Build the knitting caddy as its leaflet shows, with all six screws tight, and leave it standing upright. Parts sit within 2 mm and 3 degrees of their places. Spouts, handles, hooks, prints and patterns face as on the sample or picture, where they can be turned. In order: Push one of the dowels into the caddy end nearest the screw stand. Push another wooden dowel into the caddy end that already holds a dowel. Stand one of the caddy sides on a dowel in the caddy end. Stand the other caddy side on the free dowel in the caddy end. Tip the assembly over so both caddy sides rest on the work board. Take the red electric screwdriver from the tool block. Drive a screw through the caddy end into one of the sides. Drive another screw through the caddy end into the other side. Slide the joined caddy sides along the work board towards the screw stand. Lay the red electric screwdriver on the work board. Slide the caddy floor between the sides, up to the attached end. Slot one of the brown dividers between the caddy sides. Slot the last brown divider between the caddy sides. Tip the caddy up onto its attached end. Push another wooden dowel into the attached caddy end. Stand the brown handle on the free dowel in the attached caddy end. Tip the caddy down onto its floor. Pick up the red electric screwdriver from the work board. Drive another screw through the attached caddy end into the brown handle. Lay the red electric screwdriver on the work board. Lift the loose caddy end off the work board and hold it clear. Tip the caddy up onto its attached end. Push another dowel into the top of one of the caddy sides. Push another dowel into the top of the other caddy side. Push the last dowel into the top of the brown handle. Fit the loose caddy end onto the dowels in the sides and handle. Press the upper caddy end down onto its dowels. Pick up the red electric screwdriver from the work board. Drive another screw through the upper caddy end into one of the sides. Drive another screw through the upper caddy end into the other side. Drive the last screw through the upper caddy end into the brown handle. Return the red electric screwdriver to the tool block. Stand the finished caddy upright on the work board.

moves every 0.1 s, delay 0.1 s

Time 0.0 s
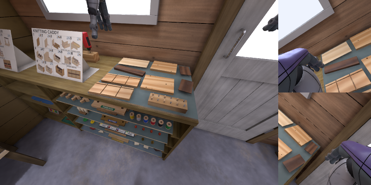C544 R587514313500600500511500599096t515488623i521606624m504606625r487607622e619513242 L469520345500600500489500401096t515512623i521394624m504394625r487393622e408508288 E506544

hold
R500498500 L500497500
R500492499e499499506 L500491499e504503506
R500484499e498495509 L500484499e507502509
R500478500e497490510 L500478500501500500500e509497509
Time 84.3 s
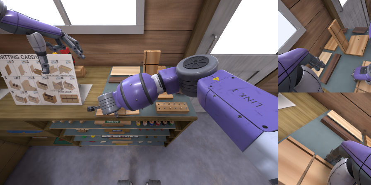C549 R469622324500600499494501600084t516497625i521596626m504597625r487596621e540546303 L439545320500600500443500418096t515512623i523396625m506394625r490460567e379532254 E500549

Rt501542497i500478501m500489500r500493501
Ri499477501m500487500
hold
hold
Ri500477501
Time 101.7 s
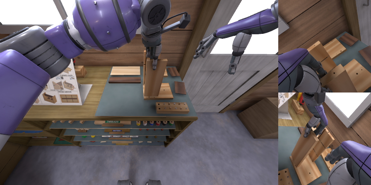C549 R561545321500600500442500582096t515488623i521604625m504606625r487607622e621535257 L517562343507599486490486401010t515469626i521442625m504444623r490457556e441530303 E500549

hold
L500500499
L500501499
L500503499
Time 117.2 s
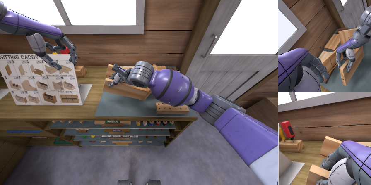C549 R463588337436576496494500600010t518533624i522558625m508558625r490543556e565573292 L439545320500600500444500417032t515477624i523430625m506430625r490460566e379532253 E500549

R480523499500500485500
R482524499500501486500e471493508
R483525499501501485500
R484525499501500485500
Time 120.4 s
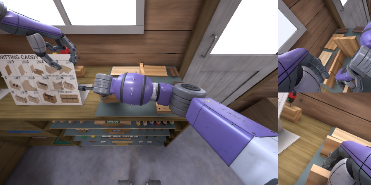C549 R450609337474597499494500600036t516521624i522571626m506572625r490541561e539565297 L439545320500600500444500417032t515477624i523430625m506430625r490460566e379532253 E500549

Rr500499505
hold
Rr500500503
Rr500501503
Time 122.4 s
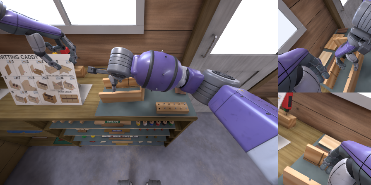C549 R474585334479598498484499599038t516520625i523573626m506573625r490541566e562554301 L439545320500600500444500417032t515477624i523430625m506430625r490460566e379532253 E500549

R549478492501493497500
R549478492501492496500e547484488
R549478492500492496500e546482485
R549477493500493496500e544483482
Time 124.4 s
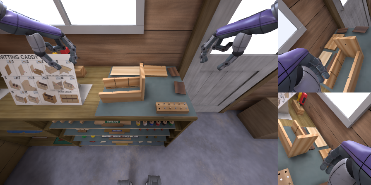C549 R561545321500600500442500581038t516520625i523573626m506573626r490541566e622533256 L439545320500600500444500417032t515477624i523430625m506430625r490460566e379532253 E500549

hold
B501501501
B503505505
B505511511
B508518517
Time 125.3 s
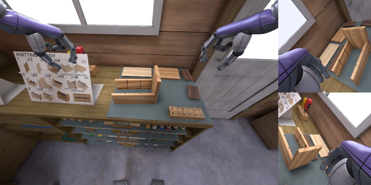C549 R561545321500600500442500581038t516520625i523573626m506573626r490541566e622533256 L439545320500600500444500417032t515477624i523430625m506430625r490460566e379532253 E500549

B516535532
B516536533
B515534531
B514531529
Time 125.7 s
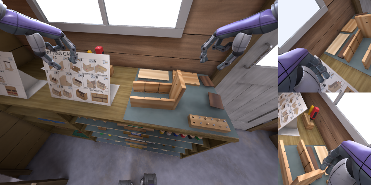C549 R561545321500600500442500581038t516520625i523573626m506573626r490541566e622533255 L439545320500600500444500417032t515477624i523430625m506430625r490460566e380532253 E500549

B513528526
B511523522
B508518516
B505511510
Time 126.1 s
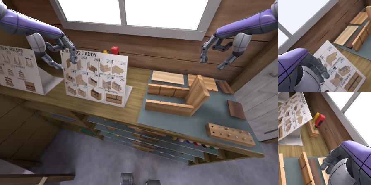C549 R561545321500600500442500581038t516520625i523573626m506573626r490541566e622533255 L439545320500600500444500417032t515477624i523430625m506430625r490460566e380531253 E500549

B502505505
B503504504
B508509510
B514516518
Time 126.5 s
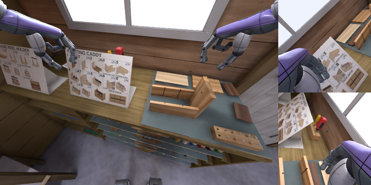C549 R561545321499600500442500581038t516520625i523573626m506573626r490541566e621533256 L439545320499600500444500417032t515477624i523430625m506430625r490460566e378532254 E500549

B519523525
B524529530
B527533535
B528535537
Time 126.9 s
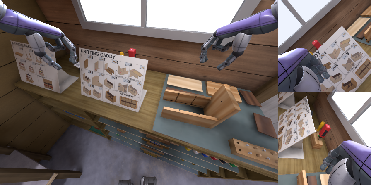C549 R561545321500600500442500581038t516520625i523573626m506573625r490541566e622533256 L439545320500600500444500417032t515477624i523430625m506430625r490460566e379532253 E500549

B529536539
B527533536
B525530533
B522527529
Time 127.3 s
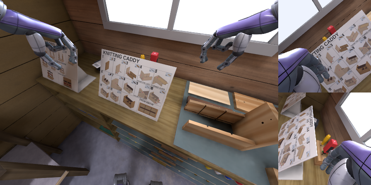C549 R561545321500600500442500581038t516520625i523573626m506573626r490541566e622533255 L439545320500600500444500417032t515477624i523430625m506430625r490460566e379532253 E500549

B518522524
B512514516
B506507508
R503500498
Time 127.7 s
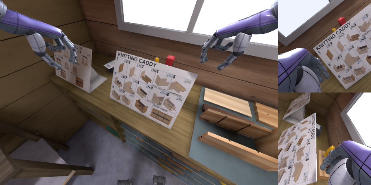C549 R561545321500600500442500581038t516520625i523573626m506573626r490541566e622533255 L439545320500600500444500417032t515477624i523430625m506430625r490460566e380531253 E500549

hold
hold
hold
hold
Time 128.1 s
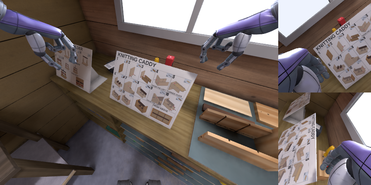C549 R561545321500600500442500581038t516520625i523573626m506573626r490541566e622533256 L439545320500600500444500417032t515477624i523430625m506430625r490460566e379532253 E500549

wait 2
E497497
E481480
E457455
E438436
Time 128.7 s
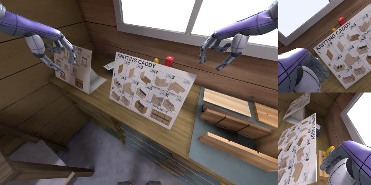C547 R558546323500600500439500579038t516520625i523573626m506573626r490541566e621534260 L435546317500600500447500415032t515477624i523430625m506430625r490460566e378532248 E498547

E438436
E458456
hold
hold
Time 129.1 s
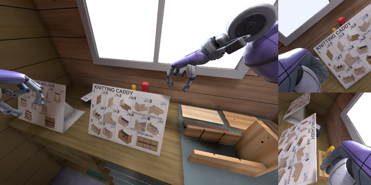C533 R535551332500600500422500563038t516520625i523573626m506573625r490541566e611538285 L417551298500600500468500405032t515477624i523430625m506430625r490460566e378537218 E484533

hold
hold
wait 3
Rt499496500i500506501m500503500r500499501
Rt499486501i499517502m499512501r500498515
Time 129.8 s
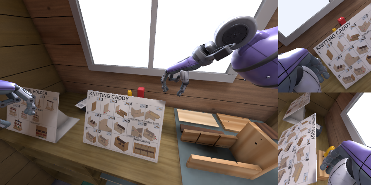C532 R534551332500600500421500562039t515519625i523574626m506574626r490540566e610539287 L416551297500600500469500405032t515477624i523430625m506430625r490460566e378537216 E484532

Rt499475500i498523501m499523501r499510540
Rt500474498i498522498m498528500r497550553
Rt501481497i498517497m498522499r498566539
Rr499555515
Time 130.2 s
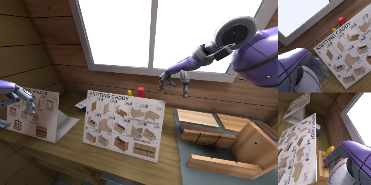C532 R534551332500600500421500562094t515492624i521601626m505602626r488580622e610539287 L416551297500600500469500405032t515477624i523430625m506430625r490460566e378537216 E484532

Rt500496499r500522500
Rr500509499
hold
R499500501t500508501i500497501m500497499r500498499
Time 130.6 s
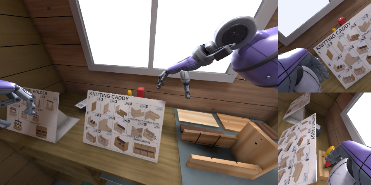C532 R534551332500600500421500562096t515488623i521605624m504606626r488606622e610539287 L416551297500600500469500405032t515477624i523430625m506430625r490460566e378537216 E484532

R497501504500503499500t500513502i500491501m500491500r500489500
R494502509501506497500t500515501i500488501m500489500r500489500
R489503516502510495500t500512500i500489500m500488500r500488500
R485504522502514493500t500504500i500491500m500488500r500490500
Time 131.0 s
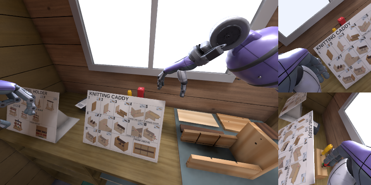C532 R531552336504600501427502568075t515504625i521592626m504595625r488594622e606539292 L416551297500600500469500405032t515477624i523430625m506430625r490460566e378537216 E484532

R482505526503516493500t500504500i500497500m500495500r500496500
R482506527503516492500i500497500m500495500r500497500
R482506527503517492500t500504500i500502500m500500499
R482505527504517492500t500512500i500496500m500497500
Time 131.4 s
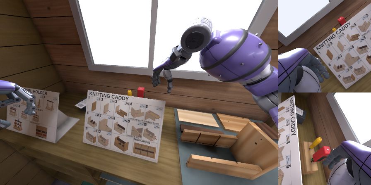C532 R524554348516599502446507584065t515507625i521588626m504588625r488588622e592538303 L416551297500600500469500405032t515477624i523430625m506430625r490460566e378537216 E484532

R481506528504517492500t500499500i500502500m500499500
R481506528503517492500t500507499i500496499m500496500
R482506527503517492500t500494499i500499499m500499500e461491517
R482506528503516491500t500496500
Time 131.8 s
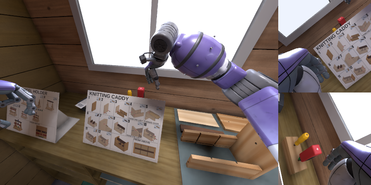C532 R517556359528596500470508595057t515513624i521586625m504585625r488587622e576536312 L416551297500600500469500405032t515477624i523430625m506430625r490460566e378537216 E484532

R482506528503516491500m500501500
R481507528503517492500m500501500
R482507529504517492500
R482507529504516492500
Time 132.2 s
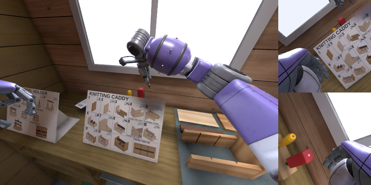C532 R509559371539592496496506600064t515507625i521586625m504586625r488587622e556533316 L416551297500600500469500405032t515477624i523430625m506430625r490460566e378537216 E484532

R482507528503516492500
R483509526503515492500
R486516521503513493500
R490522516502509495500
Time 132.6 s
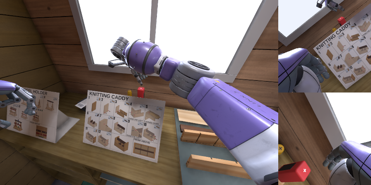C532 R502563382547587490519502598064t515507625i521586625m504586625r488587622e532532315 L416551297500600500469500405032t515477624i523430625m506430625r490460566e378537216 E484532

R495523509501505498500
R499518504
R501511501501500500500
R500504501
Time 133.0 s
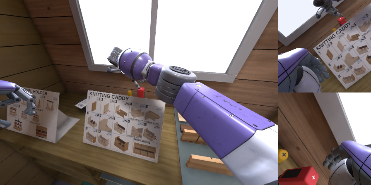C532 R501570384549587488523500597064t515507625i521586625m504586625r488587622e526535313 L416551297500600500469500405032t515477624i523430625m506430625r490460566e378537216 E484532

hold
hold
R500506501499500500500
R501513503
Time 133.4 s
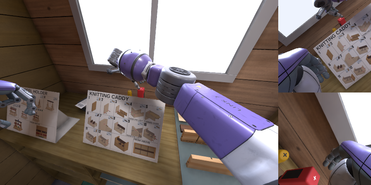C532 R501571384549586488523500597064t515507625i521586625m504586625r488587622e525535313 L416551297500600500469500405032t515477624i523430625m506430625r490460566e378537216 E484532

R500521504499501500500
R500526503499501500500
R500529502
R500527501
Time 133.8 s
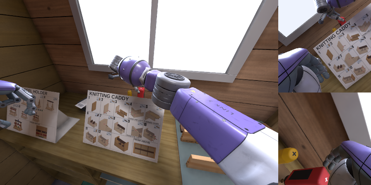C532 R501581386549586486524502597064t515507625i521586625m504586625r488587622e523540312 L416551297500600500469500405032t515477624i523430625m506430625r490460566e378537216 E484532

R500526500
R500523500
R500518500
R500513500
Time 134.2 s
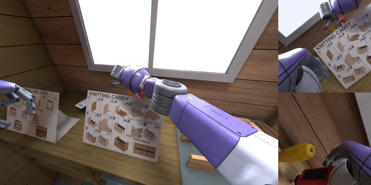C532 R501591385549586486524502597064t515507625i521586625m504586625r488587622e522545312 L416551297500600500469500405032t515477624i523430625m506430625r490460566e378537216 E484532

R500506500
hold
hold
Rt500502499i500496500m500497500r500498500
Rt500504499i500494500m500495500r500495500
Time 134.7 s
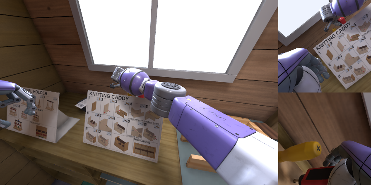C532 R501593385549586487524502597063t515508625i521585625m504586625r488587622e522546312 L416551297500600500469500405032t515477624i523430625m506430625r490460566e378537216 E484532

Rt500504500i500494500
Rt500505500i500495500m500495500r500495500
Rt500505500i500495500m500495500r500495500
Rt500505500i500496500m500495500r500495500
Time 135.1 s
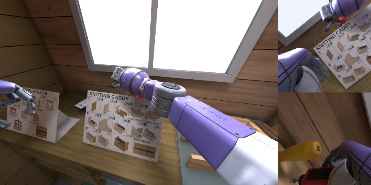C532 R501593385549586487524502597050t515513624i521578625m504579625r488581622e522546312 L416551297500600500469500405032t515477624i523430625m506430625r490460566e378537216 E484532

Rt500504500i500495500m500495500r500495500
Rt500504500i500496500m500495500r500495500
Rt500504500i500496500m500495500r500495500
Rt500504500i500496500m500495500r500495500
